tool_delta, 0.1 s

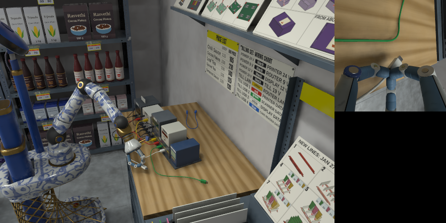R -149 897 1105, 43 79 -44, -35 -31 -88, 1, tips 0 -9 132, 6 3 130, -7 6 133. Base. Camera 1790, -1 46 89, 100 2 0

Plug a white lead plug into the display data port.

R508493478509502489499t500507495i494497497m509493493 B500500500
